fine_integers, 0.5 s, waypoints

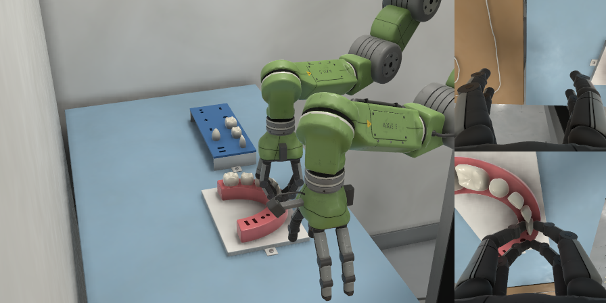R 420 58 887, 1 13 -99, -100 8 0, 7, tips 18 -11 147, 18 11 147, -18 6 145, -18 -6 145. L 425 398 988, 0 0 -100, 14 -99 0, 126, tips 18 74 147, 18 -74 147, -18 -74 147, -18 74 147. Base. Camera 666 1193 1677, -10 -86 -51, -99 13 -2
41965,5761,88651,-20641,22316,1361,651,1828,-1134,14662,1842,1117,14692,-1842,558,14519,-1842,-552,14520,42542,39784,98773,-31326,-2189,40,12610,1842,7401,14657,1842,-7408,14654,-1842,-7408,14653,-1842,7409,14653,0,0,0

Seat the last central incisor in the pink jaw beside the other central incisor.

41904,5789,88808,-20641,22319,1385,1630,1827,-1537,14611,1842,1477,14634,-1842,1223,14571,-1842,-1216,14573,42563,39707,98801,-31326,-2189,44,12610,1842,7401,14657,1842,-7409,14653,-1842,-7409,14653,-1842,7409,14653,12,14,1
